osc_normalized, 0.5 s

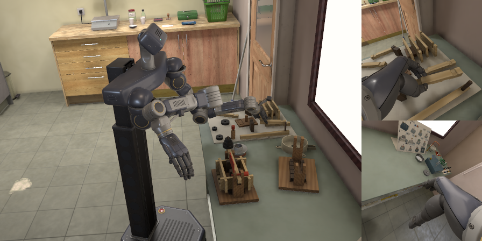R 322 -440 1118, 0 0 -100, 85 -53 0, 96, tips 15 -12 123, 21 106 124, 4 106 125, -13 107 122, -28 104 102. L 552 461 860, 45 14 -88, 25 -97 -2, 15, tips 14 -31 124, 24 -61 126, 6 -62 125, -10 -42 56, -22 -41 51. Base. Camera 708 -1459 1908, -30 83 -48, 95 31 -7

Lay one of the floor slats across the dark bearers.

[0.000, 0.000, 0.000, 0.000, 0.000, 0.000, -1.00, 0.000, 0.000, 0.000, 0.000, 0.000, 0.000, 0.000, 0.000, 0.000, 0.000, 0.000, 0.000, 0.000, 0.000, 0.000, 0.014, -0.018, 0.194, 0.025, 0.012, 0.042, 0.99, 0.000, 0.000, 0.000, 0.000, 0.000, 0.000, 0.000, 0.000, 0.000, -0.006, -0.011, -0.004, -0.002, -0.006, 0.002, 0.000, 0.000, 0.000]
